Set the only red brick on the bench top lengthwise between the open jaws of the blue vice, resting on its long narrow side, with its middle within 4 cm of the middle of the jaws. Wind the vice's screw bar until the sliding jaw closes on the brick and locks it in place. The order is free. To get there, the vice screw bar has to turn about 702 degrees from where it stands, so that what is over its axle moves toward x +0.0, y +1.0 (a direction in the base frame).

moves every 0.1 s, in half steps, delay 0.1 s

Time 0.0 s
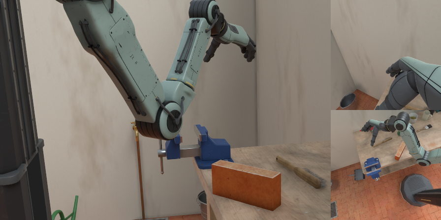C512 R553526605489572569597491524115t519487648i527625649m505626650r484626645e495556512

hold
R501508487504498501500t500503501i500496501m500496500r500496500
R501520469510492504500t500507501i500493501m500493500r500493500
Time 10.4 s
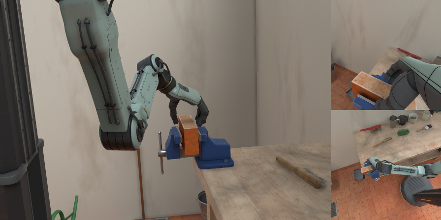C512 R517582618498594535599498511064t519514649i527598650m505597650r484597645e470562512

R465458488462480464500
R459468483461478463500
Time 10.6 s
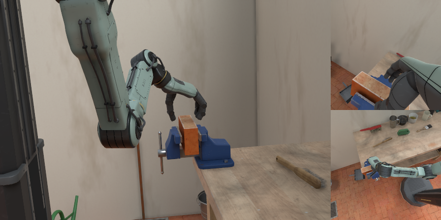C512 R515577616507597525598488518070t519512649i527601650m505600650r484601645e469561515

R456478478462478464500
R456484475462480464500
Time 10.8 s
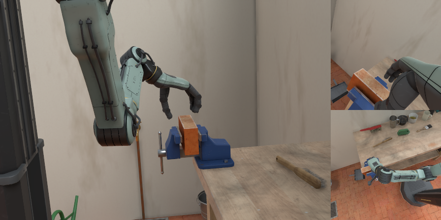C512 R511574614520597512593478528070t519511649i527601650m505600650r484601645e465561517

R454492473462480464500
R451498474462478464500
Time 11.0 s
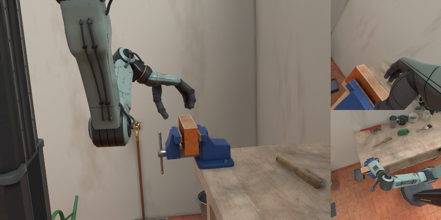C512 R507572611532595500587470539070t519511649i527601650m505600650r484601645e462561516

R451504474462478464500
R453508472462480464500
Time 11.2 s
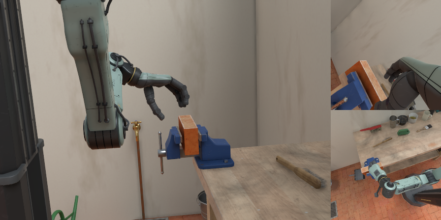C512 R502571607546588490579465551070t519511649i527601650m505600650r484601645e459562514

R454510471462480464500
R453514469462478464500
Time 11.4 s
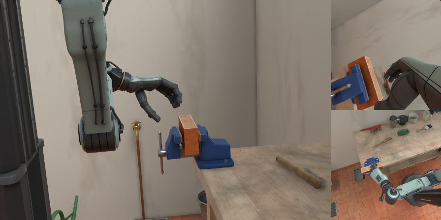C512 R498571604559579482569462562070t519511649i527601650m505600650r484601645e456563511

R453514469462478464500
R455518469462480464500
